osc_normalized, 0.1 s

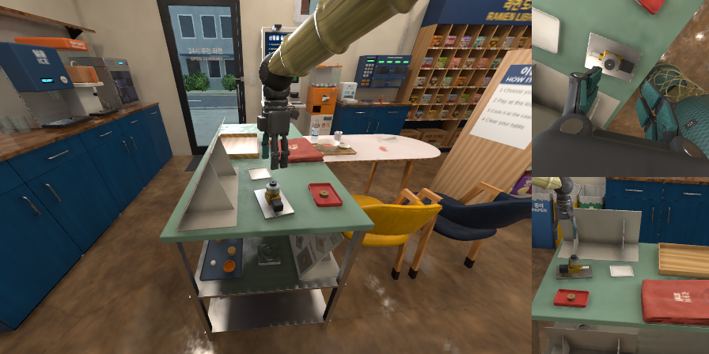R 644 -36 206, 1 0 -100, -95 -31 -1, 67. Camera 140 -2 441, 86 -1 -51, -2 -100 0

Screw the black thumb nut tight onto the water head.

[-0.008, 0.000, 0.007, 0.000, 0.000, 0.000, -0.20]
